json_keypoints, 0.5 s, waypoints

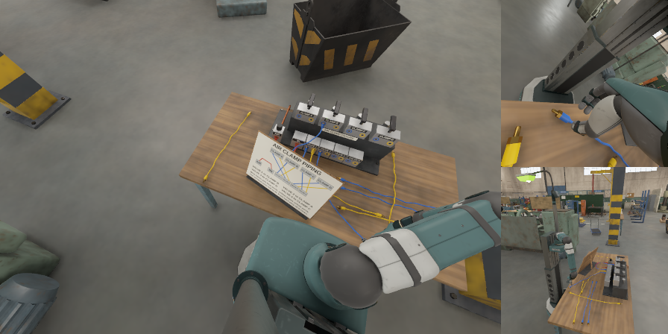R 307 -280 877, 6 8 -99, -77 64 1, 26, tips 15 26 124, 21 67 125, 4 67 125. Base. Head 23 63. Camera -2 198 1811, 42 18 -89, 40 -92 0
{"arm": {"points": [300.6, -290.1, 996.3, 325.1, -294.8, 876.8, 289.8, -265.6, 877.2], "thumb": [15.0, 26.2, 124.0], "index": [21.2, 67.1, 125.3], "middle": [4.3, 67.0, 125.1]}, "base": [0.0, 0.0, 0.000], "head": [0.408, 1.100]}

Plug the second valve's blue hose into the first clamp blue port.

{"arm": {"points": [300.8, -292.8, 972.6, 326.0, -298.3, 853.0, 289.5, -267.6, 853.4], "thumb": [15.0, 25.2, 124.0], "index": [21.2, 68.1, 125.3], "middle": [4.3, 68.0, 125.1]}, "base": [-0.1, 0.0, 0.000]}
